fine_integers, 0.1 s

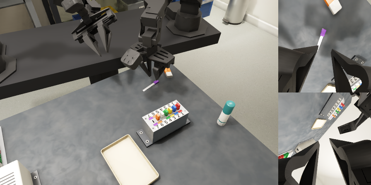R 365 -44 174, 92 -2 -39, 23 83 51, 24. L 418 106 62, 7 5 -100, 90 43 8, 30. Camera 878 -126 534, -63 25 -74, 37 93 -1
36480,-4386,17371,5874,18965,3642,2386,41804,10612,6177,16558,26245,1185,3012

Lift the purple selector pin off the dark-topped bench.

36473,-4385,17348,5895,18974,3638,2386,40832,10516,5025,18065,25685,204,3012
